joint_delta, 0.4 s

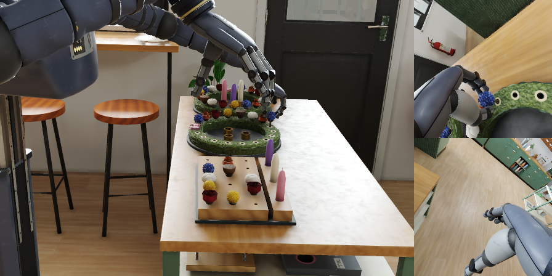R joints 91 66 -71 122 -109 86 -126, 500 -268 411, 0 0 -100, 100 0 0, 96, tips 15 -12 123, 21 106 124, 4 106 125, -13 107 122, -28 104 102. L joints 43 67 -61 62 47 -42 40, 534 660 92, -11 18 -98, -85 -52 0, 27, tips 15 -25 124, 24 -68 125, 6 -67 125, -10 -43 57, -22 -41 51. Torso joints 800. Base. Camera 603 -1109 640, -15 93 -34, 98 18 3

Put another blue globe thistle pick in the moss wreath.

Rt500500500 L488480498469492523503502t500502500i500498500m500498500r500500500l500500500 B500500500
